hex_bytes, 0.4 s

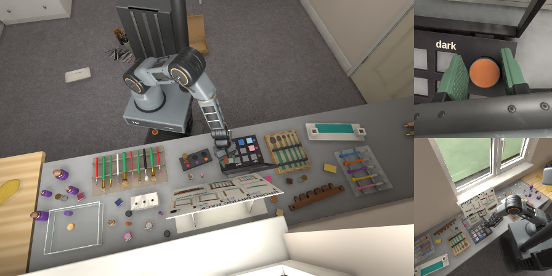R 107 990 347, 24 86 -45, -89 0 -46, 45. Base. Camera 1804, 1 90 43, 100 -1 0

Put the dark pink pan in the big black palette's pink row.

8AF8BE69C7A1826A13860800800800
